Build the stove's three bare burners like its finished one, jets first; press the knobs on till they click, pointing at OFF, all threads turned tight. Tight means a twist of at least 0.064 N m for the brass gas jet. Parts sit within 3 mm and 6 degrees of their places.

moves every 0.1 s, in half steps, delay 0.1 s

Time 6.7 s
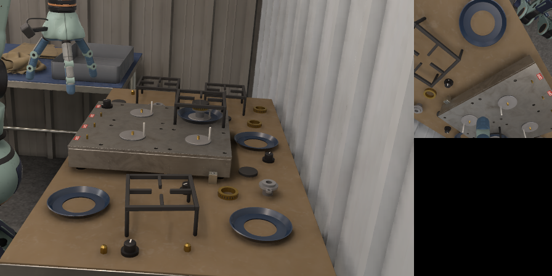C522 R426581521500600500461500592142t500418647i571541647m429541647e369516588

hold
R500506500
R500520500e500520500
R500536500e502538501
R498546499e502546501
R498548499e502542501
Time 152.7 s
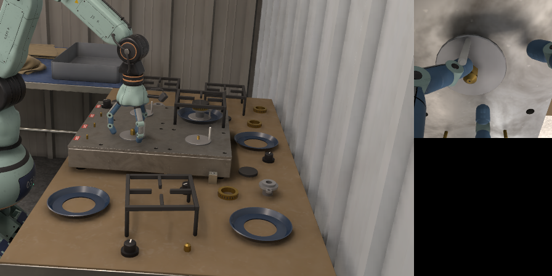C522 R454641597500600500444501417072t500479647i549528647m452528646e380533615

Rt500508496
Rt500507497
R498500499500492500500t500507498
R507500513500452500500t500507499
R512498527500410500500t500506500
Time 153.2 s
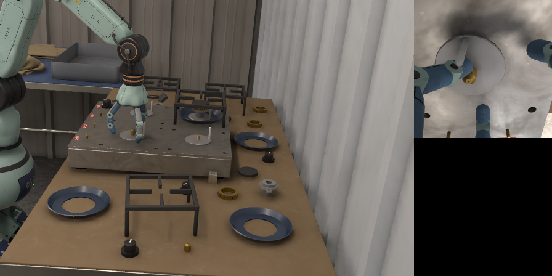C522 R454641597500600500444500417072t500479646i549528647m452528646e381534615

R505498524500392500500t500503501
R495500513500388500500t500497502
R491500504502388501500t500495501
R491500500502390501500t500495500
R490500497500388500500
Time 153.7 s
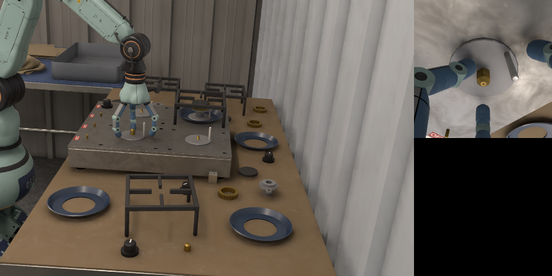C522 R454640602500600500536500407070t500482647i549528647m452528646e380534615

R492500493500388500500
R496500491500388500500
R500500491500388500500
R503500490500388500500
R505500491500390500500
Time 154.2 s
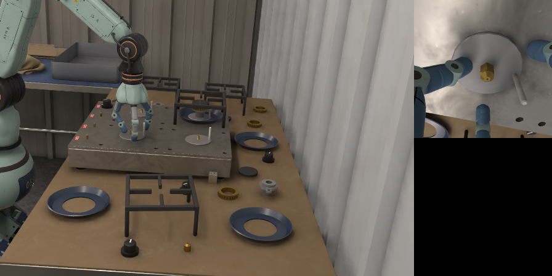C522 R453640600500600500599500487072t500479647i549528647m452528646e379533615

R510500494500388500500
R514500496500388500500
R512500500500388500500
R510500506500396500500
R509500521500436500500
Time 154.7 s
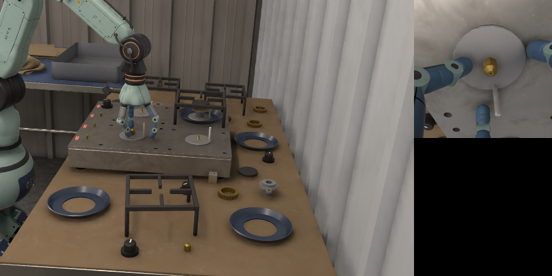C522 R455640599500600500559500581072t500479647i549528647m452528646e381534615

R507500529500486500500
R505500516500544500500
R504500497500590500500
R500502491500610500500t500504499
R499500490500614500500t500506498
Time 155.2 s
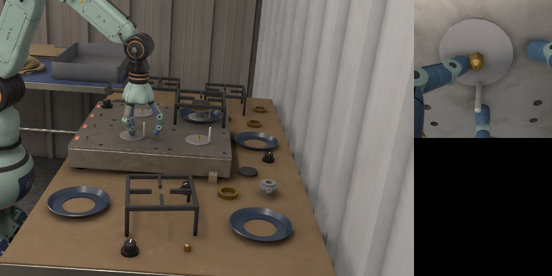C522 R457640602500600500556500583074t500477647i549528647m452528646e383534615

R498500492500614500500t500508497
R497500494500616500500t500509497
R497500496500614500500t500510496
R498500499500614500500
R501500498501614498500t500510496
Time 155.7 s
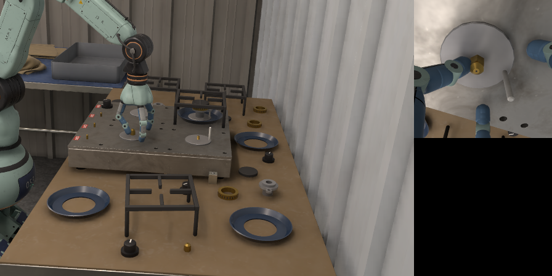C522 R456641599499600499598501481073t500479647i549528647m452528646e383534615

R503498495501614498500
R504498493500614500500
R502498492498612499500t500510497
R500498491498614499500
R497500489498614499500
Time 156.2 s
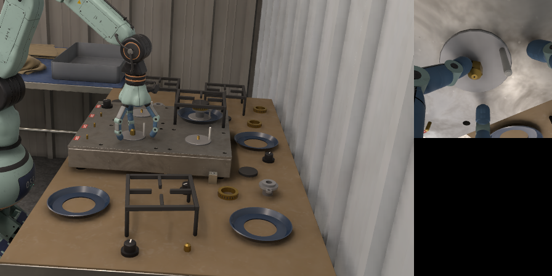C522 R455641599499600500531500405073t500478647i549528647m452528646e382534615

R492500489500614500500t500510496
R490500490500606500500
R493500492500564500500t500510495
R497500496500520500500t500510495
R506500510498474499500
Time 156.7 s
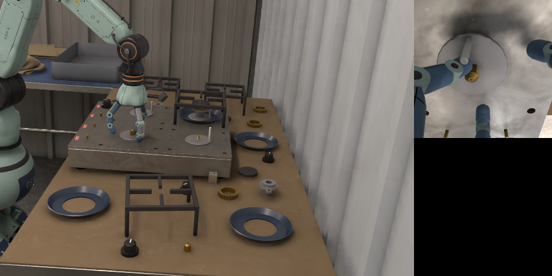C522 R453640598500600501444501417073t500479647i549528647m452528646e380534615

R511500522498440499500t500509495
R502500517500426500500t500505497
R493502505500430500500t500496502
R493502501500458500500t500492504
R497500498500486500500t500490504
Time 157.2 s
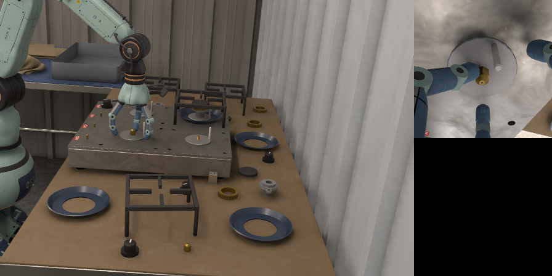C522 R454641601500600500489500401068t500486643i549528647m452528646e380534615

Rt500494503
Rt500498501
Rt500499500i491495500m508495500
Rt500500499i493496501m506496501
Ri494497501m506497501
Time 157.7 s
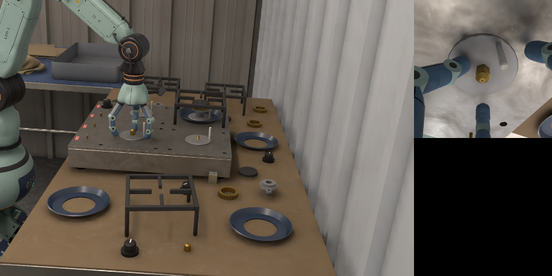C522 R454641601500600500496500400068t500477647i545525647m455526647e380533615

Ri495497501m505497501
Ri494497500m506497500
Ri494497500m506497500
Ri494497500m506497500
Ri495497500m505497500
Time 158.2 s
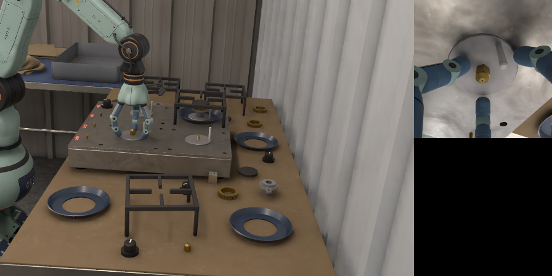C522 R454641601500600500495500400057t500477646i537521647m463522647e380533615

Ri495497500m505497500
Ri495497500m505497500
Ri495497500m505497500
Ri495497500m505497500
Ri495497500m505497500
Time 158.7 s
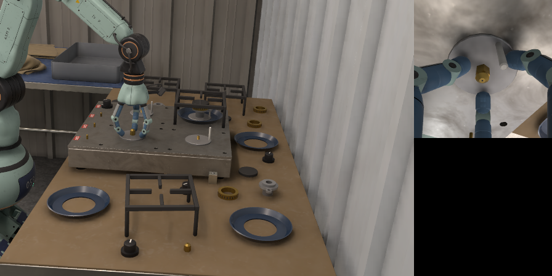C522 R454641601500600500495500400044t500477646i529517647m471517647e380533615

Rt500504500i494496499m506496499
R502500501i494496499m506496499
Rt500504500i494497499m506497499
Rt500504500i495497500m505497500
Rt500504500i495498500m504498500
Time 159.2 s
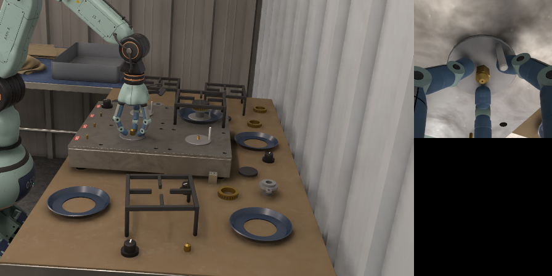C522 R454641601500600500495500400028t500481646i521512647m479512646e380533615

Rt500504500i496498500m504498500
Rt500504500i495497500m505497500
Rt500505500i496497500
Rt500499500i495497500m504497500
R500500500500508500500t500499500i495497500m505497500
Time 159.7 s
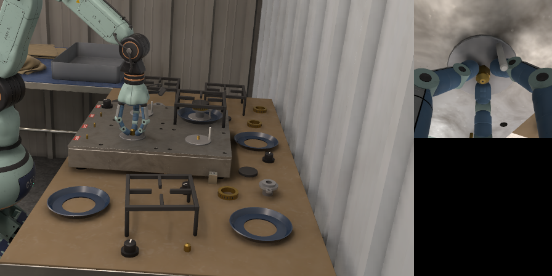C522 R454641601500600500495500400015t500486647i514508647m485509647e380533615

R500500500500514500500i495497500m501500500
R500500500500518500500
R500502500500518500500t500513494i485492490m516490490
R500502500500518500500t500522487i474486479m527484480
R499500502500518500500t500519489i476487482m526484482
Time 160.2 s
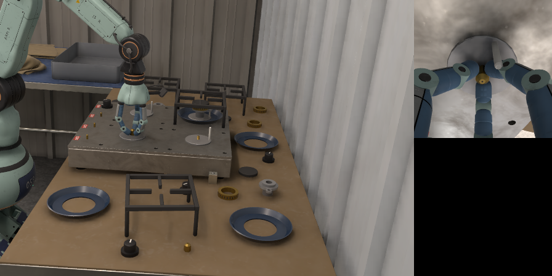C522 R454641601500600500482500402010t500487646i510504646m488508647e380533615

R499498502500518500500t500521487i474487480m527482479
R499498502500518500500t500523486i471487477m529479475
R499498502500518500500t500526483i468487473m531476471
R497498501500518500500t500528480i465487469m532473467
R497498501500518500500i466489472m530471468
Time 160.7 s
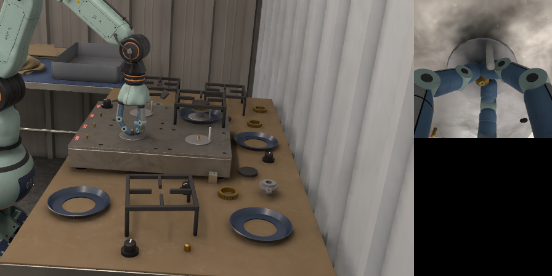C522 R454641601500600500465500406005t500490645i508498643m494513645e381534615

R495496502500518500500i469495476m522468471
R492498498499518502500t500525482i469492474m513480482
R495498497501518503500m513481483
R495498497500518500500t500494503i498510506m485497511
R495498497500518500500i497511505m485497511
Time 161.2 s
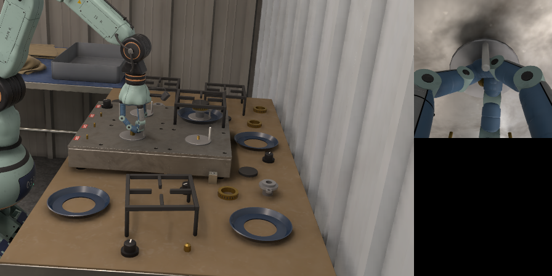C522 R455641601500600500449500414005t500492644i508492642m510506636e381534615

R494500499500518500500i495510504m487496509
R496502503500518500500t500512494i482502492m499490498
R494504503501518503500t500506499i493508500m489496505
R494504503501518503500t500502500
R495504502500518500500t500511494i479499490m502488496
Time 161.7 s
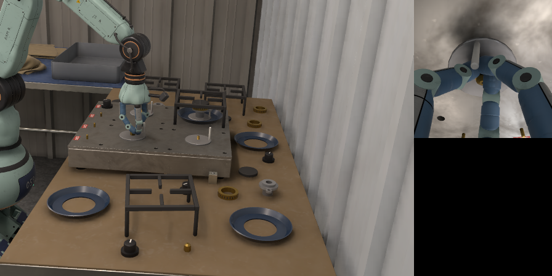C522 R455640600500600500435500424006t500488647i511495647m508506641e381534615

R494504503500518500500t500522485i466491474m514481483
R495504504501520503500t500529478i459487462m522477471
R496502503501520503500m521477472
R496502500500518500500i459490464m519478474
R494502499500516500500t500526481m517480476
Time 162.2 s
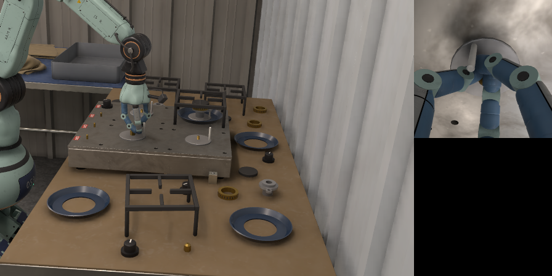C522 R455640601500600500422501437008t500495642i510486643m513501637e381534615

R490502497499510502500t500520486i462498470m514483480
hold
Ri461498469m515483479
Rt500520487i458496468m516481480
Rt500521487i458496467m517481479
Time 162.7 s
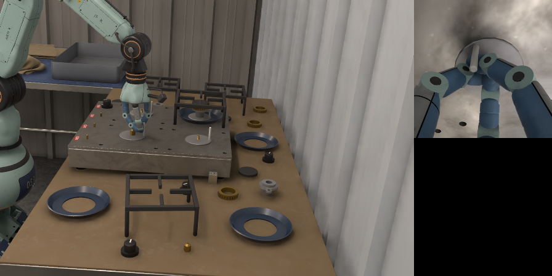C522 R455640602501600500419501442007t500498641i509485644m514501637e381534615

Rt500522486i457495465m517481477
Rt500520487i459496468m515482479
Rt500514491i465498477m509485486
Rt500509495i472502485m503489493
R499500497500500500500t500503499i479505493m496494500
Rt500497502i488510499m488498505
Ri488509499m488498504
Ri488508499m489498504
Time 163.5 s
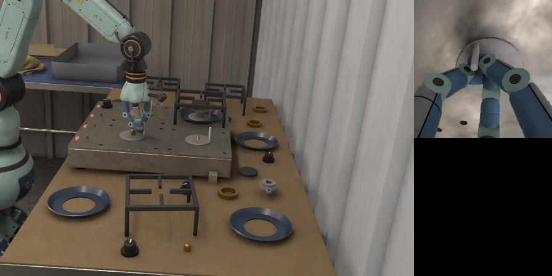C522 R455640602501600500418501442005t500498643i509486646m513503639e380534615

Rm490498504
R500500500i488508498
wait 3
Ri491503498m493502504
Rt500494502i495506499m489505505
Rt500487503i504511501m480510507
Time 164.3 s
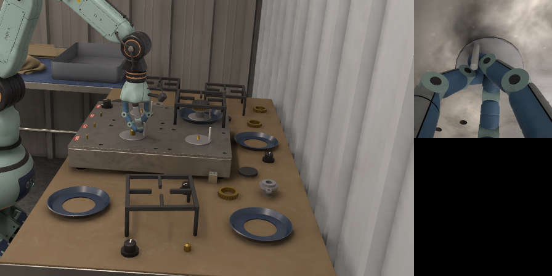C522 R455639602501600500418501442005t500497644i510486647m510505639e381534615

Rt500482503i512516501m473513506
Rt500482504i514516502m471514507
Rt500489502i509512501m470513509
Ri503509500m471512510
Ri499507500m471510511
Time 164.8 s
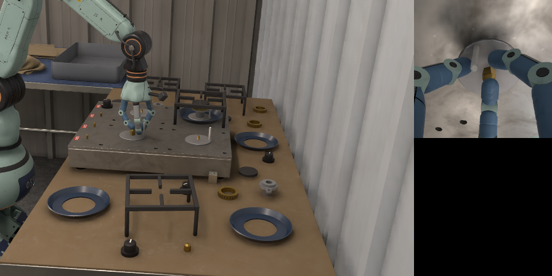C522 R456639601501600500419501442020t500479647i522503648m496511638e380533615

Rm469510511
Ri499502500m468508512
Ri499502500m467508512
Rm466508511
Rm464507511
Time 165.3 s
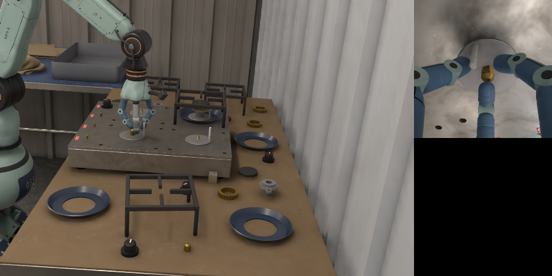C522 R456638601501600500419501442030t500478647i520510647m478513647e380533615

Rm504497499
Ri500501499m520494496
Rm521494495
hold
hold
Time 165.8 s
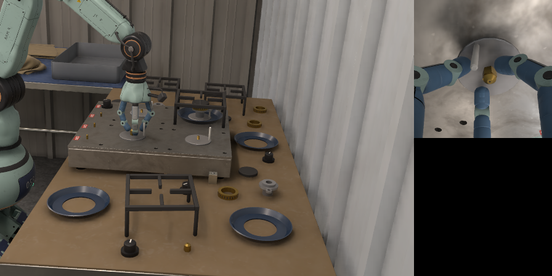C522 R455640602501600500419501442030t500478647i519511647m478512647e381534615

R495504497499466502500m502500500
R490508494499432502500
R491506495502422501500m501500500
R497502498502422501500
R500500500500422500500
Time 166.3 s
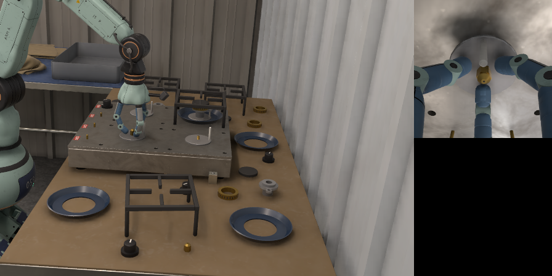C522 R454641601500600501454500411028t500478647i519511646m481511647e381534615

R500500500500426500500
R500500500500454500500
hold
R500500500500498500500
hold
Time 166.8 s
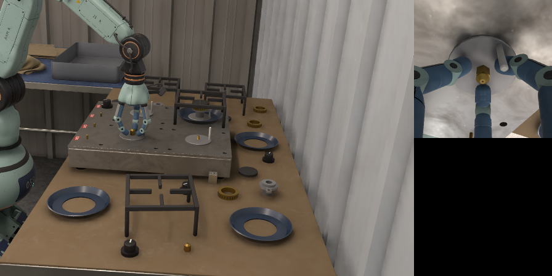C522 R454641601500600500496500400028t500478647i519511646m481511647e381534615

Rt500505500i496498500m504497500
hold
Rt500505500i496498500m505497500
Rt500505500i496498500m505498500
Rt500505500i496498500m505498500
Rt500505500i496497500m501500500
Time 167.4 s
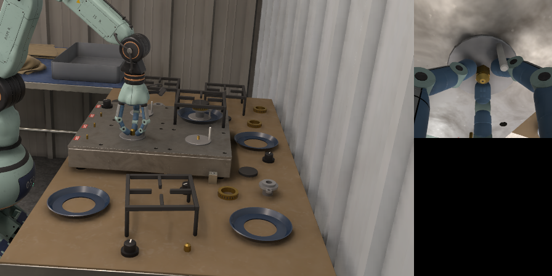C522 R454641601499600500496500400017t500485647i515509647m485508647e381534615

Rt500500499i496497500m500500499
Rt500499499i495497500
R500502500t500508497i492496496m510494495
Rt500520490i480489485m524486485
Rt500524486i473485477m530483478
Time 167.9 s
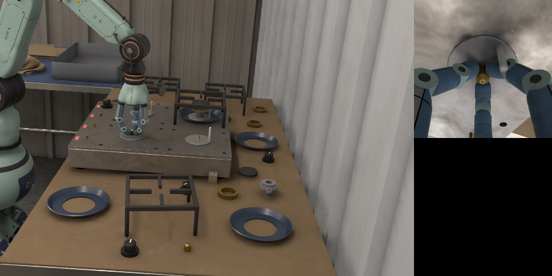C522 R454641601500600500496500400011t500487646i511505647m487508647e381534615

Ri474486479m529482479
Rm527481479
Rt500525484i472486477m530479475
Rt500527482i469485474m533477471
Rt500530478i466484469m535475466
R498498499500502500500t500530479i466484470
R497498501500508500500i467486471
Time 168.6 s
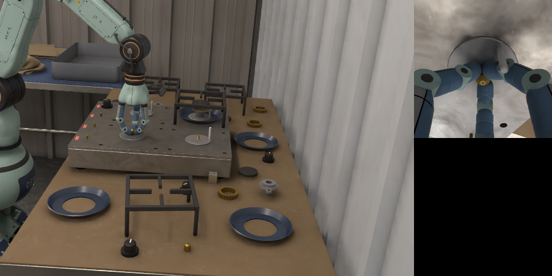C522 R454641601500600500496500400007t500490645i509502645m489510646e381534615

R496498500500514500500i469493475m524468470
R492498498500516500500i471490474m516480481
R492498498500516500500
R492498498499518502500t500526481
R493498496497518501500t500526481
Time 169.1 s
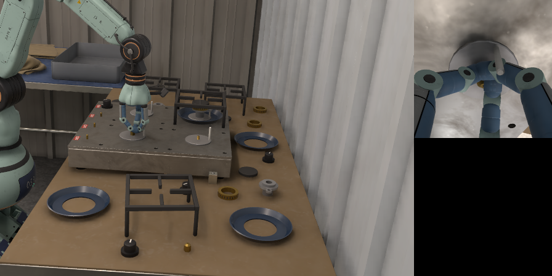C522 R455641602500600501483501401001t500493644i506494642m508507637e381534615

R496498495497516501500
R496496495500516500500t500527481
R496496495500518500500
R496498495500518500500
R496498495499518502500i467494473
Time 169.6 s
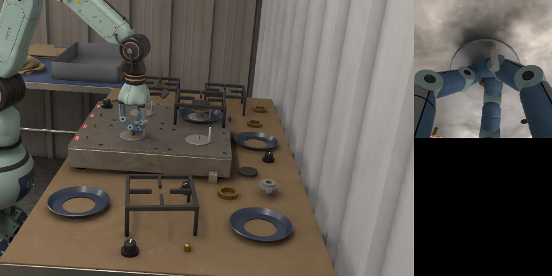C522 R454641602500600501466501406005t500493644i509492642m511505636e381534615

R496498495499518502500
R496498495500518500500
R496500495500518500500t500527480
R496500495500520500500
R494500494500520500500
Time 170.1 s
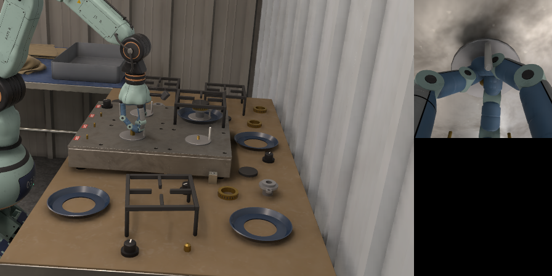C522 R455641602500600501452501412006t500493644i509491641m512505635e381534615

R494500494499518502500t500495502i496512505m485497511
R495500497499518502500
R495500497500518500500i494512504
R494504499500518500500t500506497i488508497m492494503
R495504502500520500500t500519490i473497484m507485490
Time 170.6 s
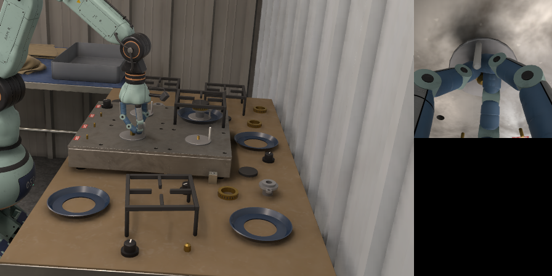C522 R455640601500600500438500422008t500489646i512493646m509505640e381534615

R495504504499520502500t500528481i463491469m518479477
R496502503499518502500t500530479i461490466m520478473
R495502502502518501500t500529479m519478474
R494502499502518501500m517479476
R490502497499518502500m516482478
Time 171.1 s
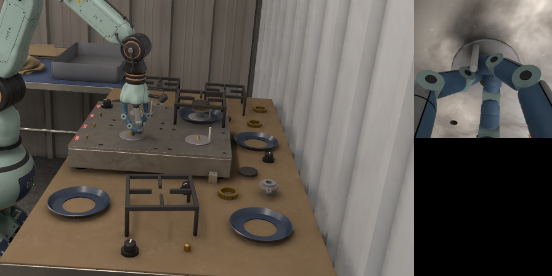C522 R455640601500600500425500434006t500493645i510490643m512504638e381534615

Rt500522483i463498471m515483479
R490502494
hold
Rt500520485i462497470
R497500496500500500500
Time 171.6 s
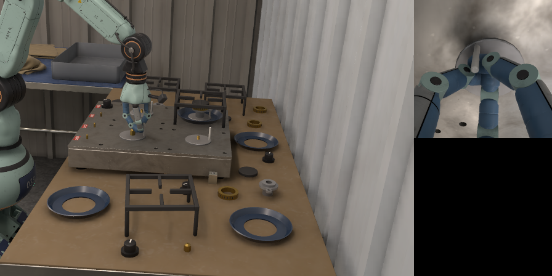C522 R455641602501600500419501441005t500498642i510486642m513501637e381534615

Rt500517488i465499475m512485484
R497500496t500518489i463498476m513484485
Rt500518491i465498479m512484487
R498500499500500500500t500518490m513483486
Rt500516491i466499480m511484488
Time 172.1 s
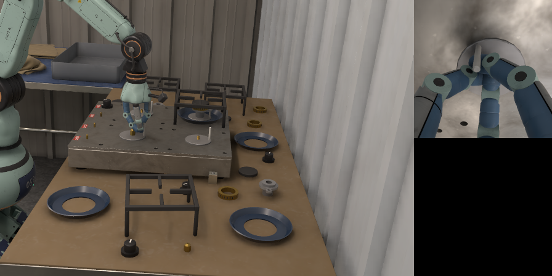C522 R456640602501600500419501442003t500500643i510487644m513502639e381534615

Rt500516491i467499481m510484488
Ri467498481m509485487
R497504496t500516490i468495480m510487486
Rt500512492i472496483m506489489
Rt500499498i487504493m491498499
Rt500483502i506514500m474509505
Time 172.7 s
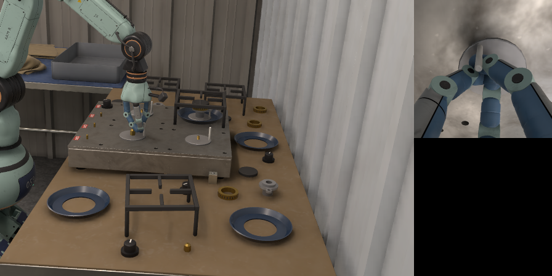C522 R456640603501600500419501442004t500501644i509488646m513504640e381534615

Rt500479503i513518502m468512507
Rt500481504
Rt500489502i506511502m471511511
Rt500496499i501506500m470510512
Rt500498499m466511513
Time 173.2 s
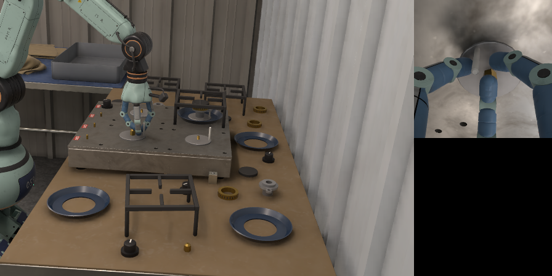C522 R457640602501600500419501442016t500480647i521505647m500506636e381534615

Ri500503500m464514514
Ri500502500m461515514
Rm457516514
Rm454517513
Ri499501499m451517512
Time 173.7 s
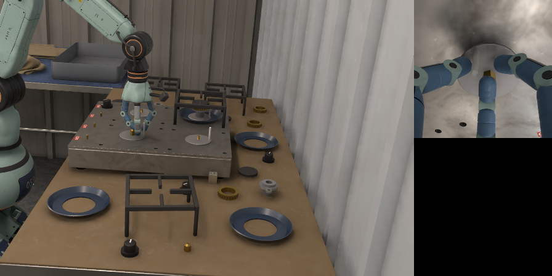C522 R457639601501600500419501441018t500478646i520510647m498507638e381534615

Rm448518511
Rm446519511
Rm444519510
Rm442519509
Rm442518509
hold
Rm442517508
Rm442516508
R481514510501482503500m441516508
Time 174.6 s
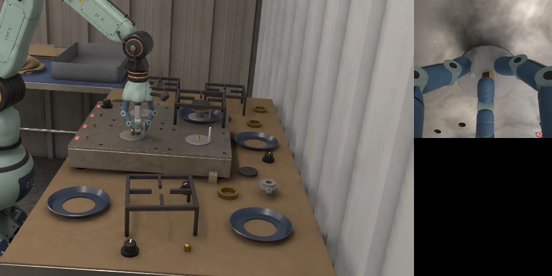C522 R457639600502600500419501441019t500478646i519511646m495507640e381534615

R476516505501448503500m441515508
R474516506503428504500
R475516507502424505500
R481518505501422503500m444520508
R486520504499420502500
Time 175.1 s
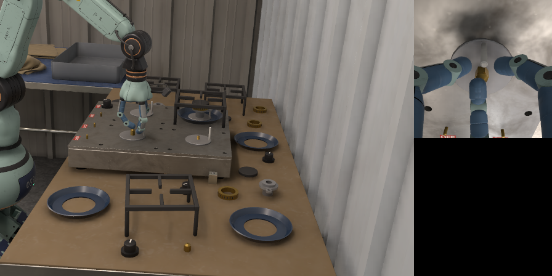C522 R456638601501600500455500410020t500478646i519511646m490500640e380533615

R487520502499440502500
R488522500501474503500m451522508
Rm518502499
Rm538494498
Rm535491497
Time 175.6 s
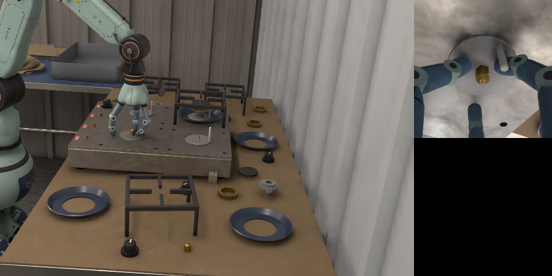C522 R454641601499600500496500400046t500478646i519511646m454518650e381534615

Rm518493497
Rt500501500i503501500m515495497
Ri513507501m482510500
Ri515509502m479512500
R503500502i516509502m479512500
